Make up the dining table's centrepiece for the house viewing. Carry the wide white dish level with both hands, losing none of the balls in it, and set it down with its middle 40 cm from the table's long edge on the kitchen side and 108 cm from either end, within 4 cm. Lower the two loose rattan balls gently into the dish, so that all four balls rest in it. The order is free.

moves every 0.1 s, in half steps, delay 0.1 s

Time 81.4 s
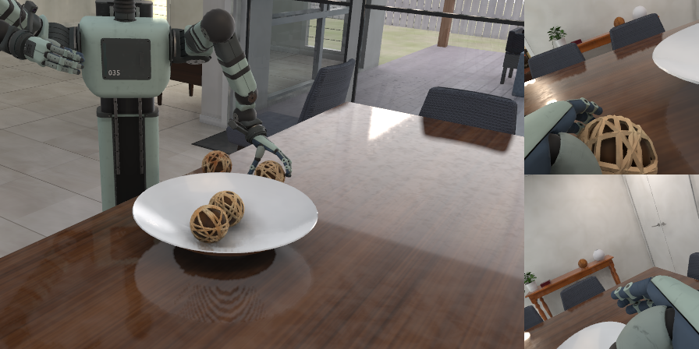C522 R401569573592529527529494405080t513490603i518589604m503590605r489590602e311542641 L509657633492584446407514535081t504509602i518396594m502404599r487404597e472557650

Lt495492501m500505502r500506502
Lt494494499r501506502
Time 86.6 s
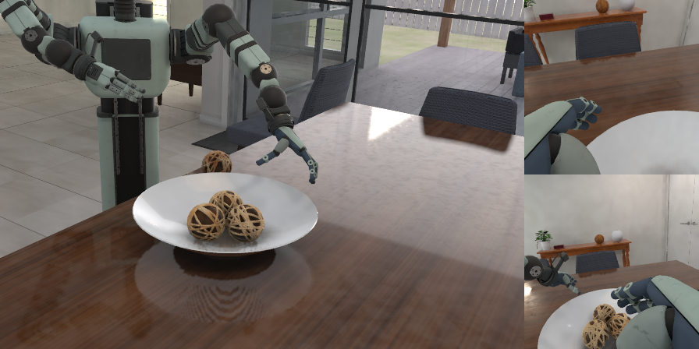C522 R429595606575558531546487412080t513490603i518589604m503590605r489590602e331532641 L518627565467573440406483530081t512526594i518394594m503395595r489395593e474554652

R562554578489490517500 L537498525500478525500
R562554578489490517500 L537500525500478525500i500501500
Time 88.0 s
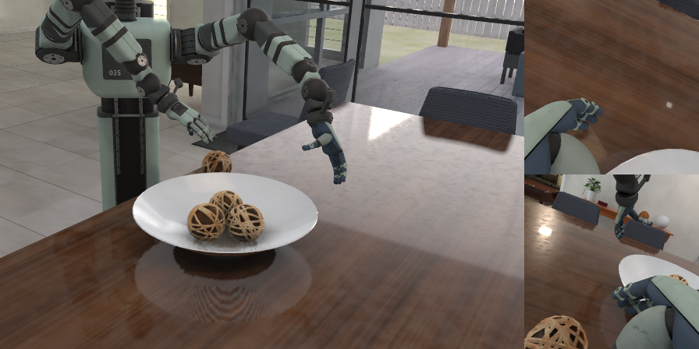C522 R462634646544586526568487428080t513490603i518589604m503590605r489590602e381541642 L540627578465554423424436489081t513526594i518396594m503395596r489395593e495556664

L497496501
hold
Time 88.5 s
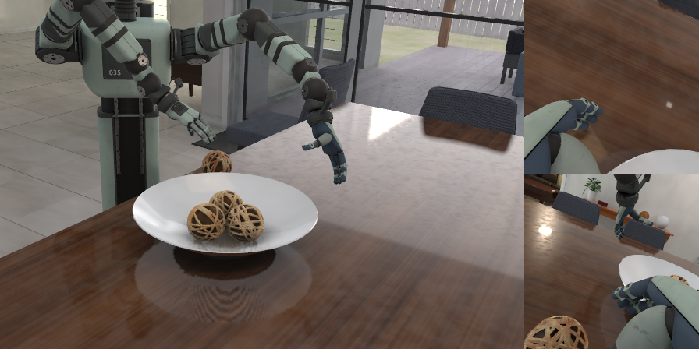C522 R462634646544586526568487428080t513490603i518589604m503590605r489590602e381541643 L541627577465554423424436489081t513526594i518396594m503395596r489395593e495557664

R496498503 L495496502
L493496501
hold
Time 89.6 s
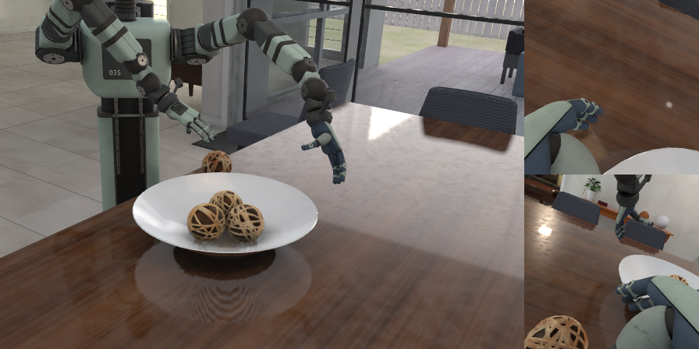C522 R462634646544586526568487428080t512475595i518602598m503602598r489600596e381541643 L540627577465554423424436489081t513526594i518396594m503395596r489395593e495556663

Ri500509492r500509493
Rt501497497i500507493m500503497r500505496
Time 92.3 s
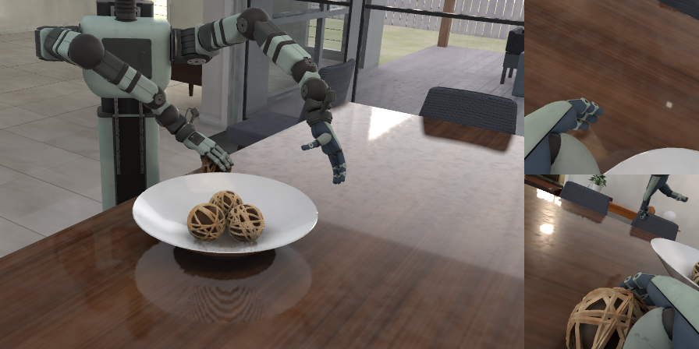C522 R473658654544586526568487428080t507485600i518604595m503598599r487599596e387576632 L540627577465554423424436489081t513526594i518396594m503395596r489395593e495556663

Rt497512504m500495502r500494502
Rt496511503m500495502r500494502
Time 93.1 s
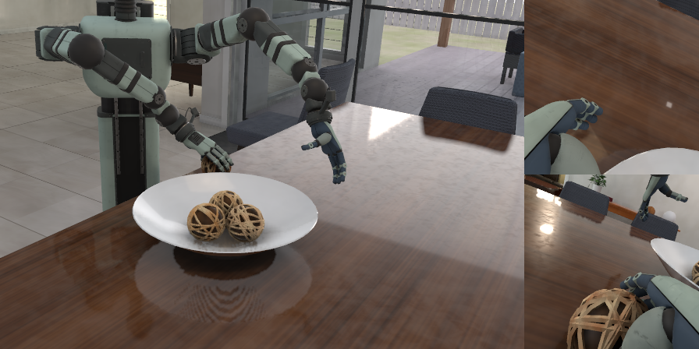C522 R473657654544586526568487428080t496495602i518604595m503594600r487592599e387576632 L540627577465554423424436489081t513526594i518396594m503395596r489395593e495556663

R497492501500502500500 Lt500497502i500502502m500504503r500503502
R497472496498506499500e487504490 Lt500494504i500505504m500507505r500507505
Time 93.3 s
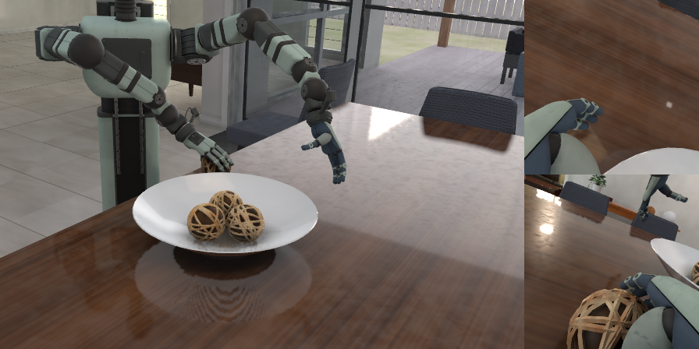C522 R473657654544586525568487427080t496494601i518604595m503594600r487591599e387575632 L540627577465554423424436489081t512525595i518396595m503396597r489395593e495556663

R495444488499512497500e476496485 Lt500491506i500509506m500510506r500510507
R492418477499518497500e478472490 Lt500490506i500511507m500511506r500511507
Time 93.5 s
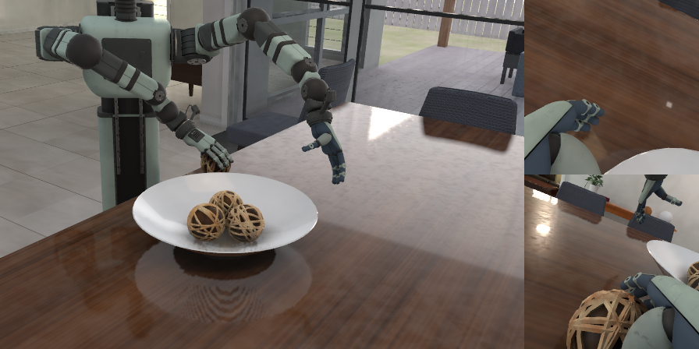C522 R473652653545586523564486425080t496493601i518604595m503594601r487591599e385575630 L540627577465554423424436489081t512521598i518400598m503401600r489401597e495556664

R491404463499522497500e481452497 Li500511506m500511505r500511505
R491408447499524497500e477452496 Lt500495503i500511505m500511503r500511503
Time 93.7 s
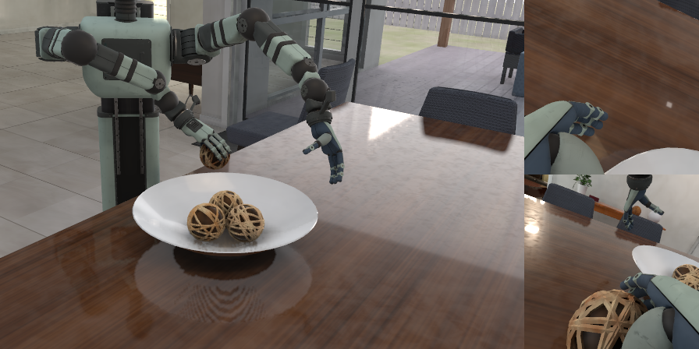C522 R472642649548586519558485420080t496493601i518604595m503594601r487591599e382570629 L540627577465554423424436489081t512515601i517407602m504408604r489408601e495556664

R488424431499524497500e472462493 L498498503t500495502i500511503m500511501r500511501
R486440414499524497500 Lt500493502i500510501m500511500r500511500
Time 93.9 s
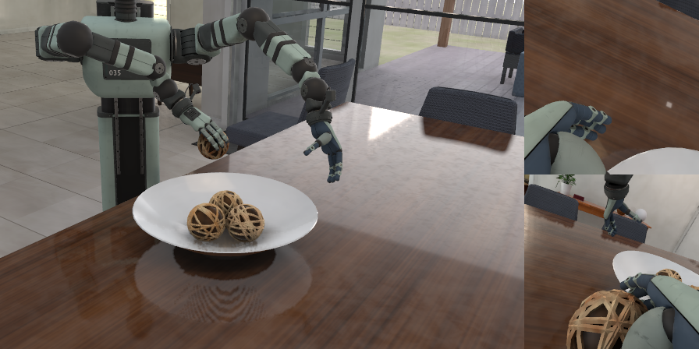C522 R471634641550585515551485415080t496493601i518604595m503594601r487591599e379566629 L540627577465554423424436489081t512512602i517414605m504415605r489415602e495556664

R483458403499524497500e470472492 Lt500491502i500508500m500511500r500511500
R483472399497522496500 Lt500490501i500508500m500511500r500511500
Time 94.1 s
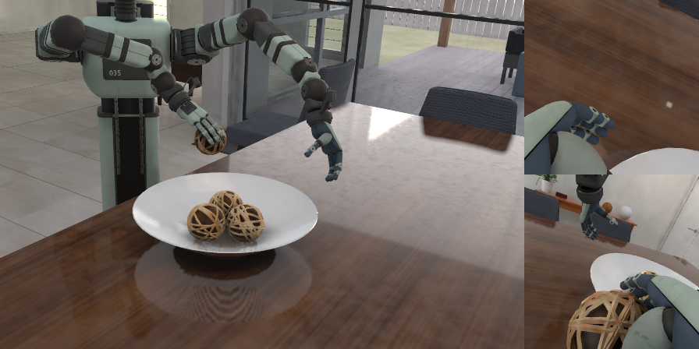C522 R470629631552585510543484411080t496493601i518604595m503594601r487591599e376563628 L540627577465554423424436489074t512507604i517421605m504422605r489422602e495556664

R483482395497522496500 Lt500492500i500509500m500507500r500505500
R483494395497524498500 Lt500492500i500506500m500505500r500505500
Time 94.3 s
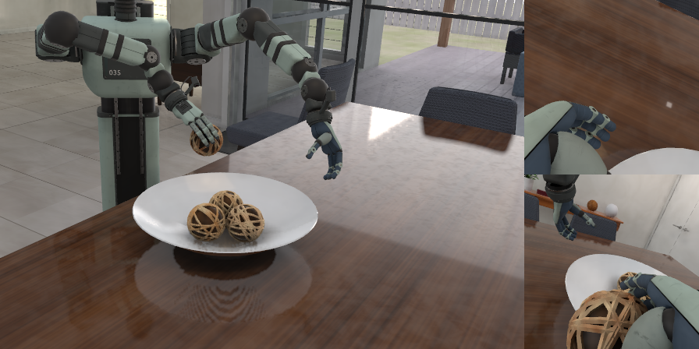C522 R468627619554584505535483408080t496493601i518604595m503594601r487591599e373562627 L540627577465554423424436489062t512501604i517425605m504428605r489427602e495556664

R482498396497524496500 Lt500491500i500506500m500504500r500504500
R482504396499524497500 Li500504500
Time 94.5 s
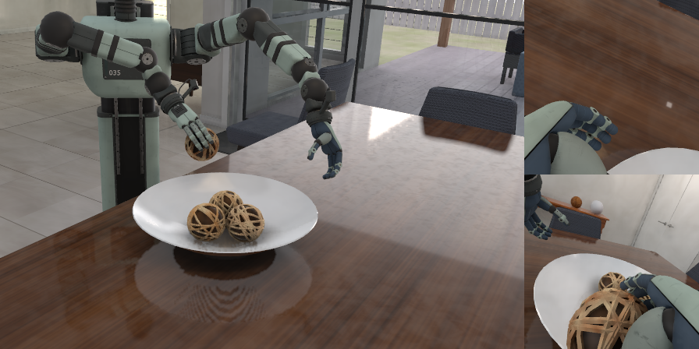C522 R467627608555584499527482405080t496493601i518604595m503594601r487591599e371563626 L540627577465554423424436489055t512497604i517429605m504430605r489429602e495556664

R482510396499524497500 Lt500494500
R483518399497522496500 Lt500499500i500501500
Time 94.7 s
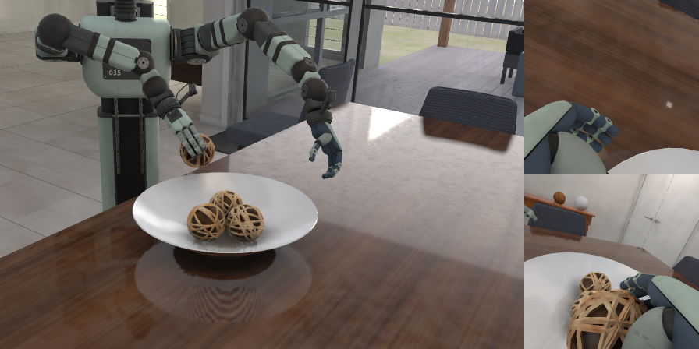C522 R465629596555583495518482403080t496493601i518604595m503594601r487591599e371564625 L540627577465554423424436489049t512493604i517431605m504432605r489431602e495556664

R483528406497522496500 Lt500494500i500503500m500502500
R486540422497520496500 Lt500498500i500501500m499500500
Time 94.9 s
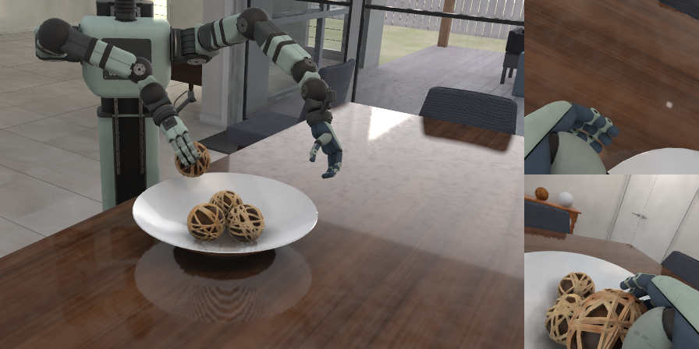C522 R463632586556583490510481402080t496493601i518604595m503594601r487591599e371568625 L540627577465554423424436489047t512492604i517432605m504432605r489431602e495556664

R490550440497518498500e518552501 Lt500495500i500503500m500501500
R492552461498516499500e520554502 Lt501500500i500499500m500499500
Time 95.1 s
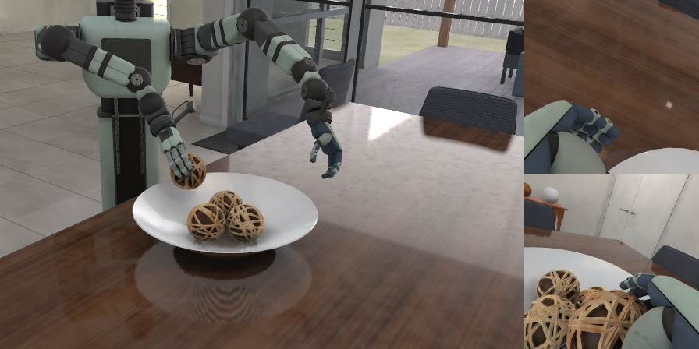C522 R462637578555582485503480402080t496493601i518604595m503594601r487591599e373573624 L540627577465554423424436489044t512489604i517433605m503432605r489431602e495556664

R493548476499514497500e519548503 Lt500501500
R495540488499510497500e512544502 Lt500501500
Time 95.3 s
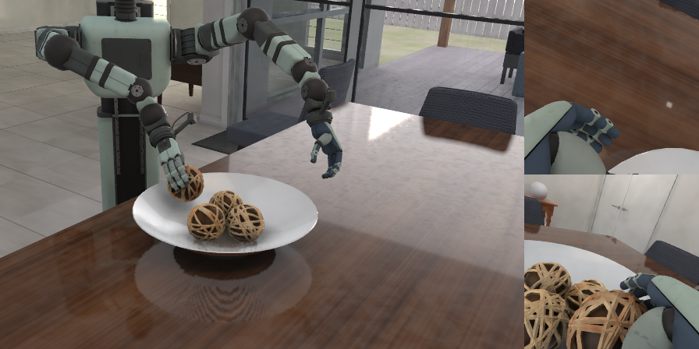C522 R462643575555582483498480402080t496493601i518604595m503594601r487591599e375578625 L540627577465554423424436489044t513489604i517433605m503432605r489431602e495556664

R497530494498508499500
R496520495
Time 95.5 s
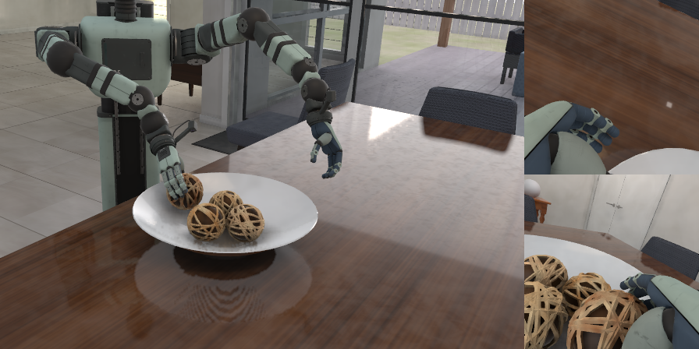C522 R462646574555582481495480402080t496493601i518604595m503594601r487591599e376581625 L540627577465554423424436489045t513489604i517432605m503432605r489431602e495556664

R497510498
R497502501500502500500
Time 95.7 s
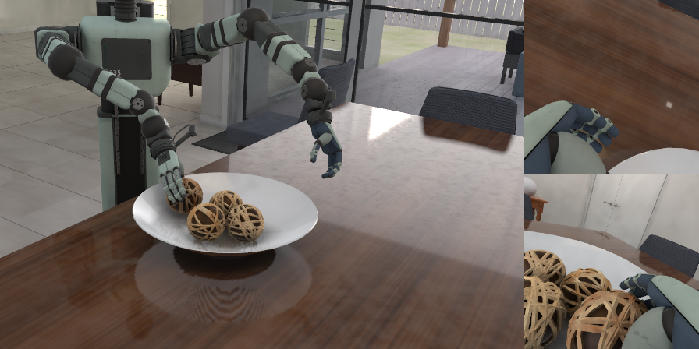C522 R462648574555581480495480402080t496493601i518604595m503594601r487591599e376582625 L540627577465554423424436489045t513489604i517432605m503432605r489431602e495556664

hold
R498498503
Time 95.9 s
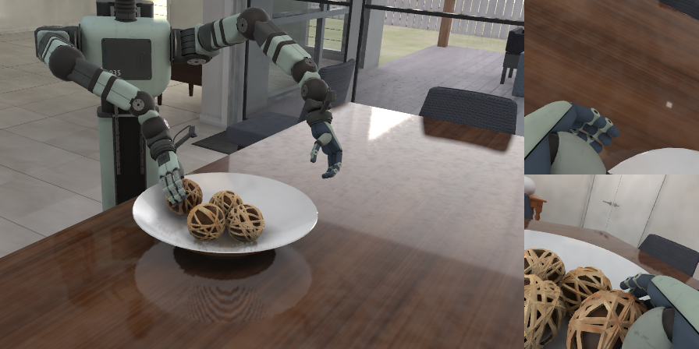C522 R462648574554582480494480402080t496493601i518604595m503594601r487591599e377583625 L540627577465554423424436489045t513489604i517432605m503432605r489431602e495556664

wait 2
Rt500506501r500496501
Rt500502500m500499500r500498500
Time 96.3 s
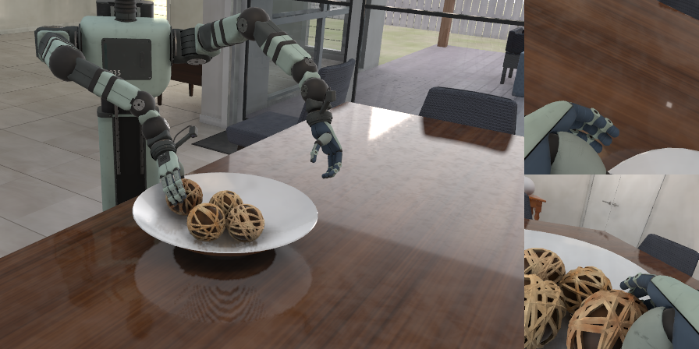C522 R462648574554582480494480402080t496494601i518604595m503594601r487591599e377583625 L540627577465554423424436489045t513489604i517432605m503432605r489431602e495556664

Rt500499500m500501500r500501500
R496496503i500501499
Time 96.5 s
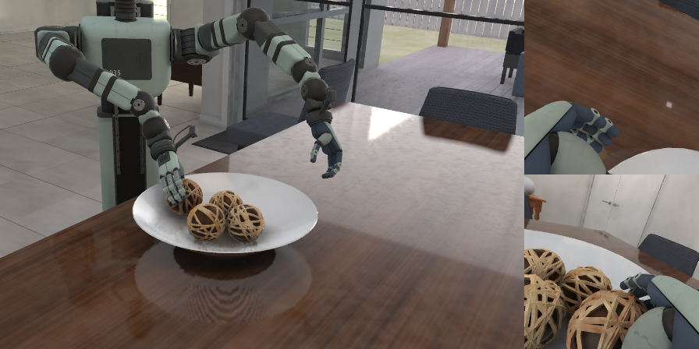C522 R462648574554582480494480402080t496493601i518604595m503594601r487591599e377583625 L540627577465554423424436489045t513489604i517432605m503432605r489431602e495556664

R494488503t500499500i500502499m500501499
R489478503t500499499i500502498m500501498r500501500
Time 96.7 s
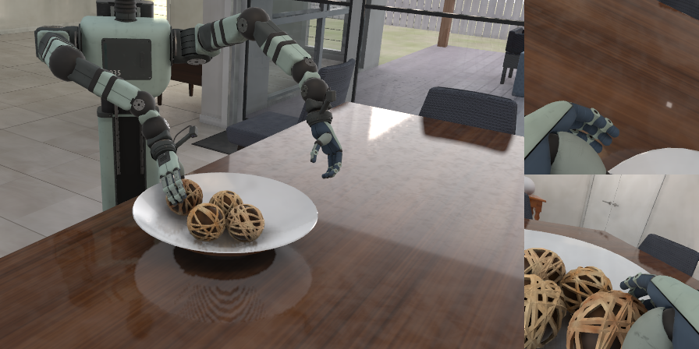C522 R462648574554582480494480402080t496492601i518604594m503595601r487592599e376582625 L540627577465554423424436489045t513489604i517432605m503432605r489431602e495556664

R483464506t505492497i500504497m500506497r501504500
R479452509t510485494i500505496m500511495r502508497
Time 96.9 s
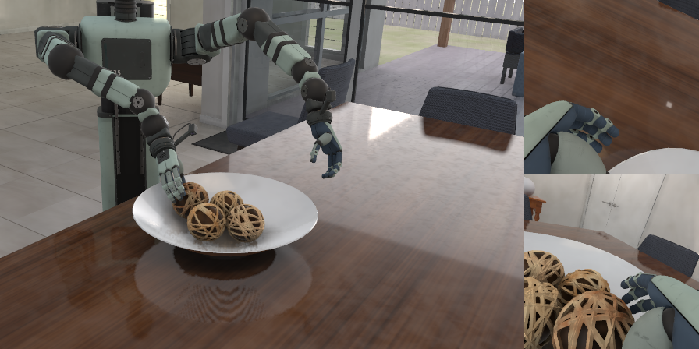C522 R461645574554582480494480402080t496492601i518606593m503595599r487593599e374579624 L540627577465554423424436489045t513489604i517432605m503432605r489431602e495556664

R474438511t511485494i500504497r502509495
R471430511t509489495m500505498r502509494
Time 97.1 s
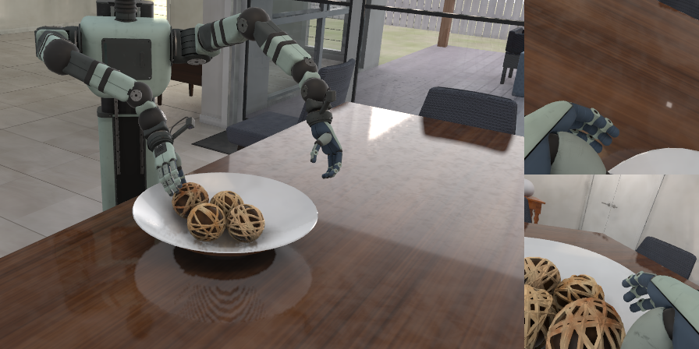C522 R458639575554581480494480402080t503482598i518609591m503602597r488598598e371575623 L540627577465554423424436489045t513489604i517432605m503432605r489431602e495556664

R474434511t507495497i499500500
R478446511t505498499i500498501
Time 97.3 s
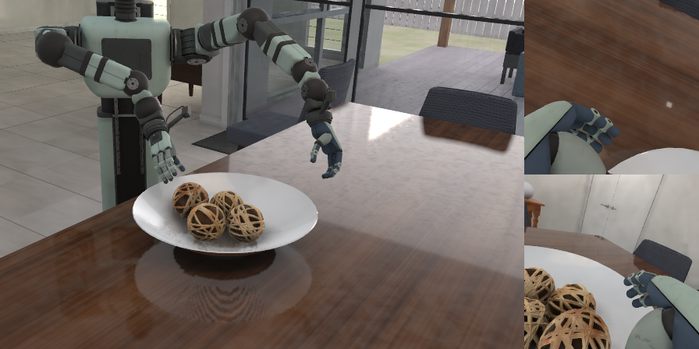C522 R456632576554581480494480402080t508476595i518610590m503605595r489603594e368570623 L540627577465554423424436489045t513489604i517432605m503432605r489431602e495556664

R482458508i500498502
R487470507i500497502
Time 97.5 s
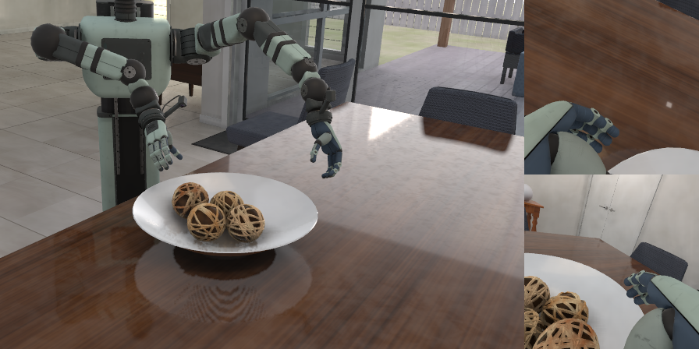C522 R454627577554581480494480402080t511475594i518609591m503605595r489605593e366567623 L540627577465554423424436489045t513489604i517432605m503432605r489431602e495556664

R494482503i500497502
Ri500497502
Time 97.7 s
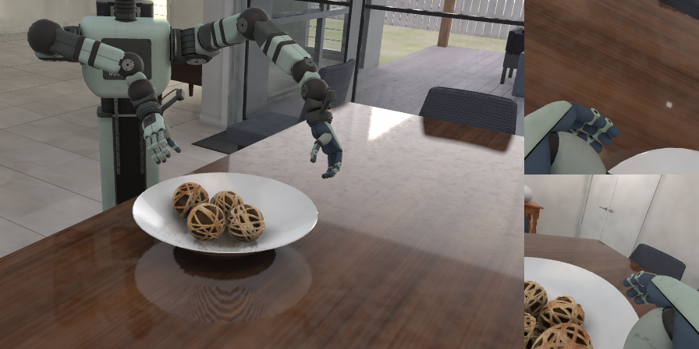C522 R453624577554581480494480402080t512474594i518608592m503605595r489605593e365566623 L540627577465554423424436489045t513489604i517432605m503432605r489431602e495556664

R497498501i500497502
Ri500498502
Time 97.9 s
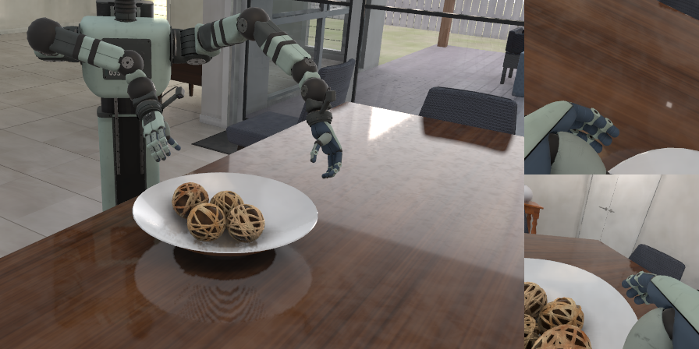C522 R453624577554582480494480402080t512475594i518606593m503605595r489605593e365566623 L540627577465554423424436489045t513489604i517432605m503432605r489431602e495556664

R496500503501500498500i500500501m501498501r500498501 Lt500498500i500502500m500501500r500502500
R491500500506504494500t500504503i500497503m501495504r500494504 L498500503t500495500r500503500
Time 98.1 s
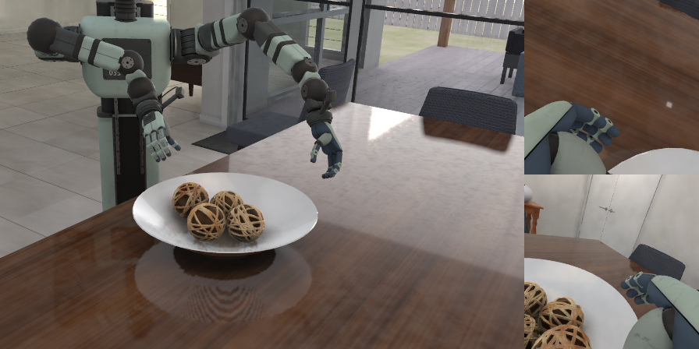C522 R453624577554582480494480402080t512475594i518604594m503605595r489605593e365566623 L540627577465554423424436489045t513489604i517432605m503432605r489431602e495556664

R485502494513510489500t500507505i500493505m500492506r500491506 L498502503t501483497i500509499m500505499
R478506490518514485500t500510506i500490506m500490507r500489507 L500504504t500499500i500501500m500502500
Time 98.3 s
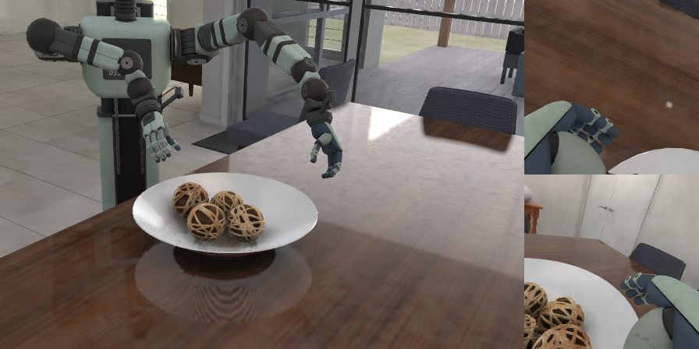C522 R452624577556581481491483402080t512476596i518604596m504602598r489602595e363567622 L540628577465554423424436489041t513487604i517434605m503432605r489433602e495557664

R473510487522518480500t501509505i500489507m500489506r500489506 L501506507
R471508486525520480500i500489506m500488504r500489504 L501508507
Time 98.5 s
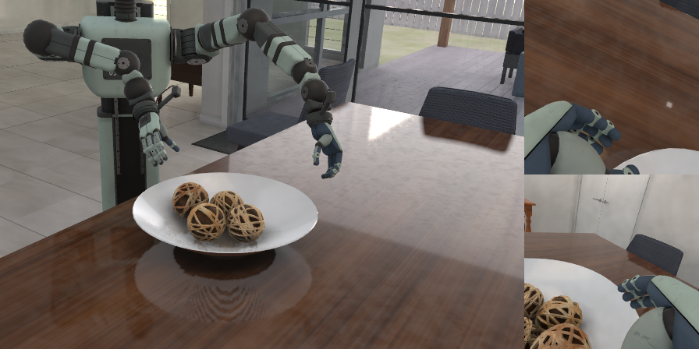C522 R450625576560578483485491402080t512482600i518597600m503596602r489595599e361568621 L541628578465554423424436489033t513481604i517437605m503435605r489434602e495557664

R470508488526520478500t500504502i500489505m500488502r500489502e472528489 L501508507
R470508488526518478500t500505502i500488503m500489501r500490501 L501506507
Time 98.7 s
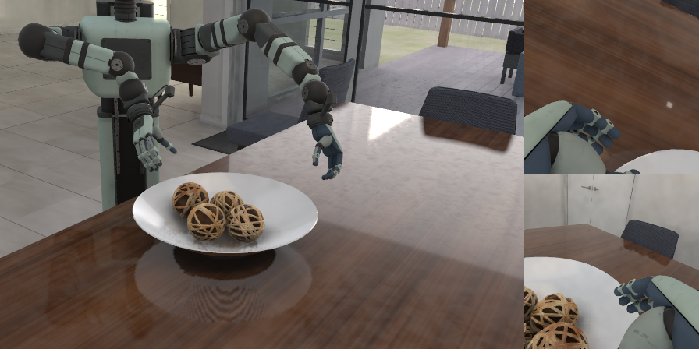C522 R447626574565575486477502403080t513486602i518591604m503588605r489588602e358571620 L541629578465554423424436489039t513486604i517435605m503434605r489434602e496558664

R469510485526520478500t500506502i500489501m500490500r500490500 L502508508
R471508486525520480500t500508502i500490500m500490500r500489500 L502508505
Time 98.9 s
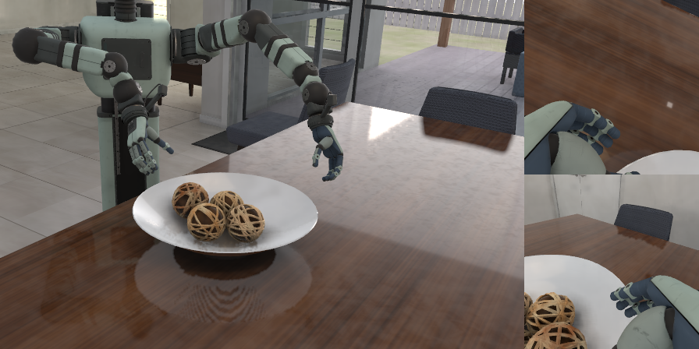C522 R444627572570570488471513405080t513489603i517583606m503582605r489582602e354573619 L541630579465554423424436489039t513487604i517435605m503434605r489434602e496558664

R472510489525520480500t500509501i500491499m500489500r500489500 L502508505
R473508487526518478500t500508501i500491500m500489500r500489500 L502506505
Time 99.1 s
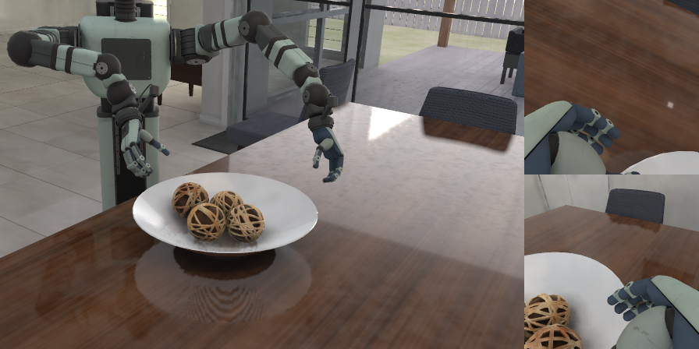C522 R442628571574566489465524409069t513494604i517577605m503575605r489575602e351575619 L542632579465554423424436489040t513487604i517435605m503434605r489434602e497559664

R471508486526518478500t500508500i500494500m500495500r500495500 L499508506
R470508488526520478500t500509500i500495500m500495500r500496500 L497508505
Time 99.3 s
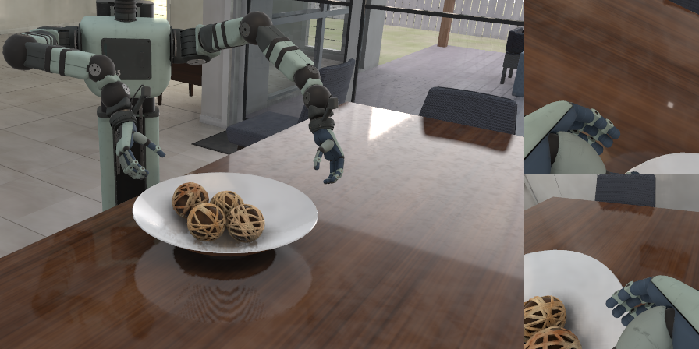C522 R439629569579561490462536415058t513499604i517571605m504569605r489568602e348577619 L542633579465554423424436489040t513487604i517435605m503434605r489434602e497559664

R472510489525520480500t500511500i500495500m500498500 L499508506
R472510489525520480500t500504500i500499500m500499500 L500508504
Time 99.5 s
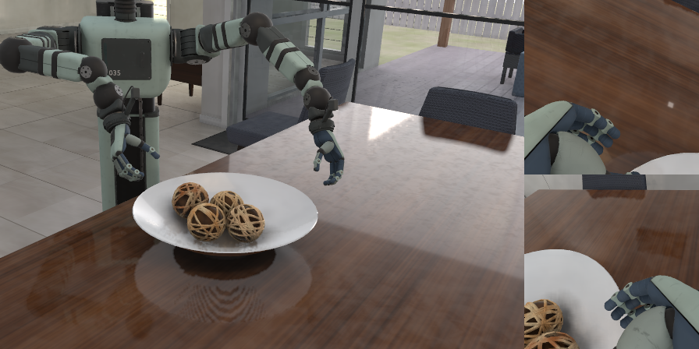C522 R436630568583555489459547422050t513504604i517568605m504567605r490567602e345579618 L542634580465554423424436489040t513487604i517435605m503434605r489434602e497560664

R472510489523520479500t500511499i500493499m500496499 L501508503
R471510486524520477500t500501500i500499500m500499500 L498510503
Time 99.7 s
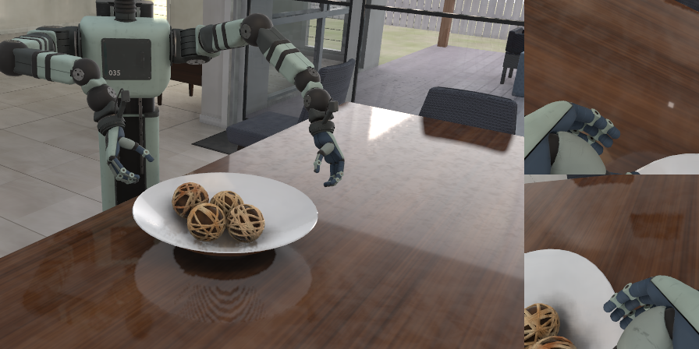C522 R434631567586550488457557430045t513508605i517567605m504566605r490566602e343581618 L543635580465554423424436489040t513487604i517435605m503434605r489434602e498561664

R473510487526520478500t500503500 L498510503
R473510487525518480500t500501500 L496510503
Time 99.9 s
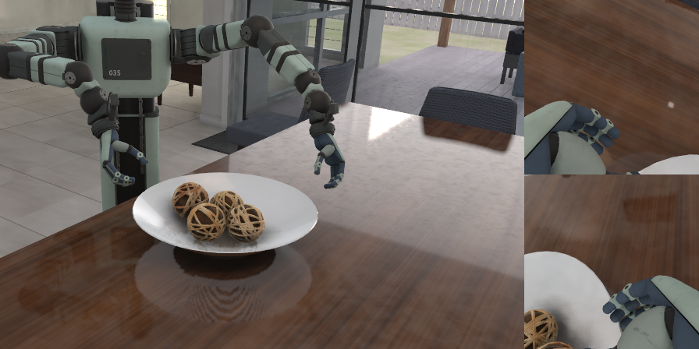C522 R431632565589544486457566438039t513512604i517564605m504564605r490566602e340583618 L543636580465554423424436489040t513487604i517435605m503434605r489434602e498562664

R474512490525518480500m500501500 L496508503
R475510488526520478500t500501500 L497508501
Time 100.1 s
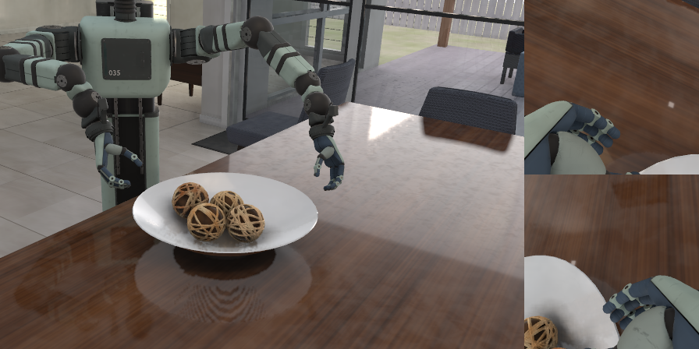C522 R428633563591538483459575448040t513512604i517565605m504565605r490566602e338585619 L543638580465554423424436489040t513487604i517435605m503434605r489434602e498563663

R475512488526520478500 L496508500
R477514487525520480500 L496508500
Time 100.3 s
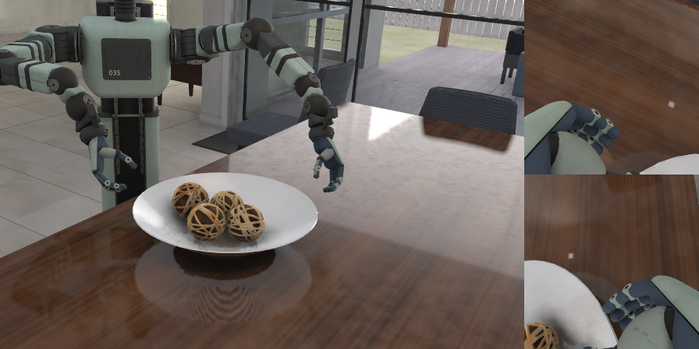C522 R426634562592532480462583459040t513513604i517565605m504566605r490566602e336588619 L543639580465554423424436489040t513487604i517435605m503434605r489434602e498564663

R477518487525520480500 L494506499
R481518489524520477500 L494506499
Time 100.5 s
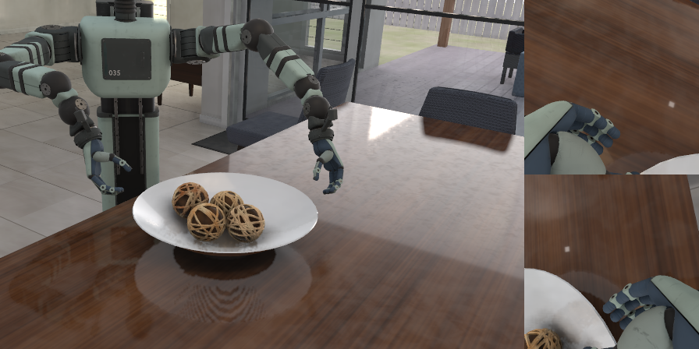C522 R424635560593528476466589470040t513513604i517565605m504566605r490566602e334590619 L542640580465554423424436489040t513487604i517435605m503434605r489434602e498564663

R483520489523518479500e498534503 L495506497
R493520492521516482500 L495506497
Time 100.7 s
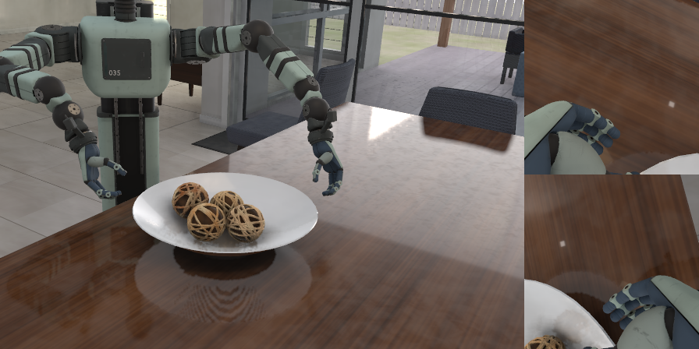C522 R422637559593522471472594480040t513513604i517565605m504566605r490566602e333593620 L542641579465554423424435489040t513487604i517435605m503434605r489434602e498565662

R503520495520514484500 L494506499
R505514498517512486500 L496504500
